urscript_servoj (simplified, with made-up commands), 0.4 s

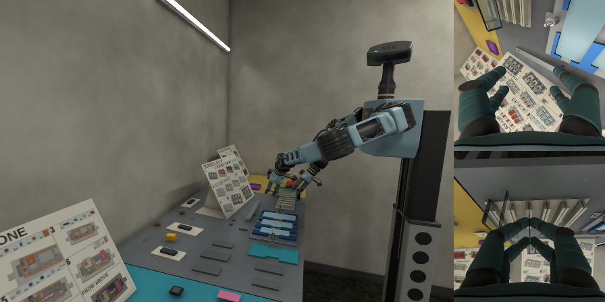R joints 65 65 -119 122 5 -52 10, 405 -243 80, 56 3 -83, 0 100 3, 0, tips 19 -6 131, 19 7 131, -19 7 131, -19 -6 131. L joints 69 41 -97 97 70 -27 -22, 522 25 170, 34 -61 -72, 0 76 -65, 72, tips 19 44 131, 19 -44 131, -19 -44 131, -19 44 131. Torso joints 832. Base. Camera 372 1243 521, 30 -94 -15, -95 -31 2
right: servoj([1.1394, 1.1334, -2.0770, 2.1283, 0.0865, -0.9055, 0.1760])
right: rq_move(255)
right: set_thumb([0.019, -0.006, 0.131])
right: set_index([0.019, 0.007, 0.131])
right: set_middle([-0.019, 0.007, 0.131])
right: set_ring([-0.019, -0.006, 0.131])
left: servoj([1.1957, 0.7122, -1.6943, 1.6896, 1.2301, -0.4747, -0.3914])
left: rq_move(91)
left: set_thumb([0.019, 0.044, 0.131])
left: set_index([0.019, -0.044, 0.131])
left: set_middle([-0.019, -0.044, 0.131])
left: set_ring([-0.019, 0.044, 0.131])
set_torso([0.832])
set_base([0.000, 0.000, 0.0000])

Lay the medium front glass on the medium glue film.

right: servoj([1.2632, 1.2221, -2.0012, 2.2962, 0.2968, -0.9032, 0.0774])
right: set_thumb([0.019, 0.001, 0.127])
right: set_index([0.019, -0.005, 0.125])
right: set_middle([-0.019, -0.004, 0.126])
right: set_ring([-0.019, 0.005, 0.126])
left: servoj([1.1961, 0.7115, -1.6944, 1.6877, 1.2333, -0.4749, -0.3939])
left: rq_move(92)
left: set_thumb([0.019, 0.044, 0.130])
left: set_middle([-0.019, -0.044, 0.130])
set_base([0.000, 0.000, -0.0001])
